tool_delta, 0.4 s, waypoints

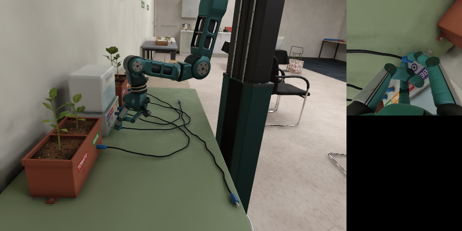R -182 394 856, -48 87 -5, -87 -49 -9, 22, tips 0 29 107, 14 8 154, -10 6 153. Base. Camera 434, 2 37 93, 100 -5 0

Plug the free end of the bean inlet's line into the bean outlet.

R483508498500500500485t500500500i492495497m507496496 B500500500
